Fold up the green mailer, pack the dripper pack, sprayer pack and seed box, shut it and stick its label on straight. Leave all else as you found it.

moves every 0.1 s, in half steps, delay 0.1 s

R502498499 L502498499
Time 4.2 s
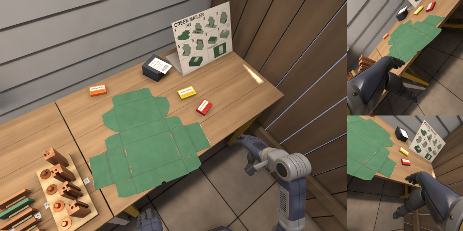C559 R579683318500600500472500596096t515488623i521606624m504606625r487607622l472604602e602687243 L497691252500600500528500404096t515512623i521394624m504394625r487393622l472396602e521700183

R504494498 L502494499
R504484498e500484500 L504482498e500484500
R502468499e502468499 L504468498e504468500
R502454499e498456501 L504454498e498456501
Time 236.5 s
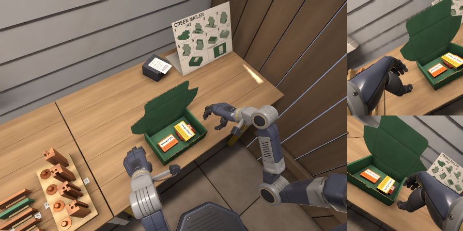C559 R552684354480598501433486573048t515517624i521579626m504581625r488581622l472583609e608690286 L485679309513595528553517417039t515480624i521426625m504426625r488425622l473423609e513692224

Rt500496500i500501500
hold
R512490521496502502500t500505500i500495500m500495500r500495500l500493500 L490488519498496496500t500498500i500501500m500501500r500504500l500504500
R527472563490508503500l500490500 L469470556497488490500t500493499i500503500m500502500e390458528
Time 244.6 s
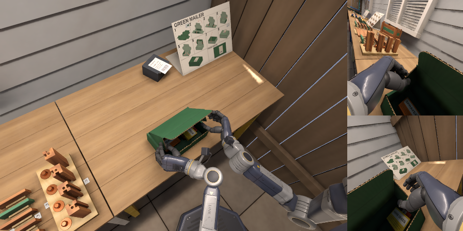C559 R552685357428545553550479584057t515512625i520587624m504581626r488579622l472586610e640694267 L500691328460543581592516537000t516463624i521448626m504448624r487444621l473451609e532695224

R517454493522480465500i501498501l501503499 L496504493503488494500
R501456502525476459500l500501500
R498456501525476459500
R502454499528476460500
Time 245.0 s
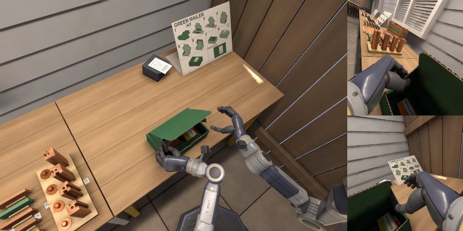C559 R556676356433555550528456585067t515506625i521588625m504588626r488588621l473591609e641694267 L499691327456543579589512543000t516463624i521448626m504448624r487444621l473451609e528695227

R502456499528474460500 L499502498
R499458498527474458500
R499458498527476458500
R499458498527476458500
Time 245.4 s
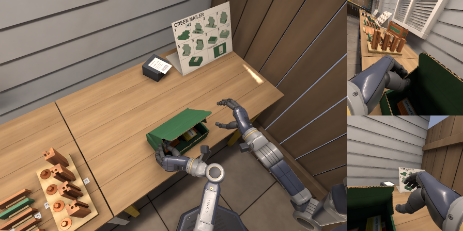C559 R556666356442564550495436577067t516506625i521588625m504588626r488588621l472590609e635695267 L499691327456543579589512543000t515463624i521448626m504448624r487444621l473451609e528695227

R495456498525474459500
R474454489511470462500
R453452480500468466500e353480532
R463468482497478479500
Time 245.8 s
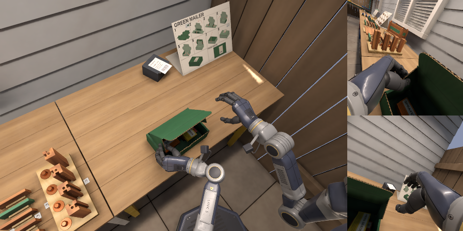C559 R553657354452574547461434564067t516506625i521588625m504588626r488588621l472590609e613693272 L499691327456543579589512543000t515463624i521448626m504448624r487444621l473451609e528695227

R485488490
hold
hold
R466484491492484486500
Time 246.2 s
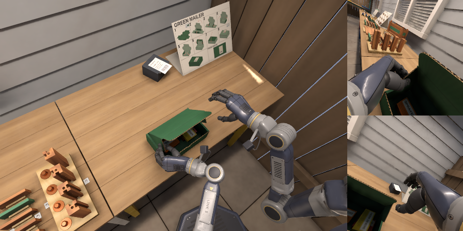C559 R550654353454577543453437562067t516506625i521588625m504588626r488588621l472590609e608692273 L499691327456543579589512543000t515463624i521448626m504448624r487444621l473451609e528695227

R426470486487468473500
R403486498490464474500
R400518513494466481500
R414532517497468486500
